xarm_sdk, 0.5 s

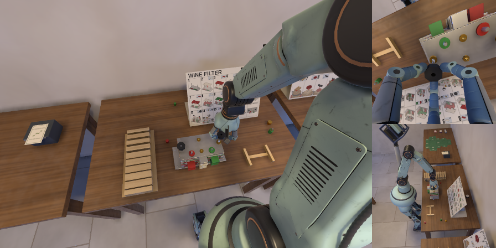R 338 -9 179, 1 1 -100, 76 65 1, 30, tips 0 -24 146, 20 11 146, -20 12 146. Base. Head -10 56. Camera 39 198 754, 55 -10 -83, -17 -98 0
arm.set_servo_cartesian([337.6, -8.8, 178.8, 179.4, 0.0, 130.3])
arm.set_gripper_position(181)
arm.move_thumb(0.0, -23.8, 145.9)
arm.move_index(19.5, 10.7, 145.7)
arm.move_middle(-20.1, 11.6, 146.0)
base.move(0.0, 0.0, 0.0)
head.move(-10.0, 56.1)

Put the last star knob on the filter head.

arm.set_servo_cartesian([335.9, -7.6, 169.0, 179.7, 0.3, 130.3])
arm.set_gripper_position(93)
arm.move_thumb(0.0, -10.5, 140.6)
arm.move_index(2.9, 1.7, 136.8)
arm.move_middle(-2.2, 1.0, 136.2)
base.move(0.0, -0.1, 0.0)
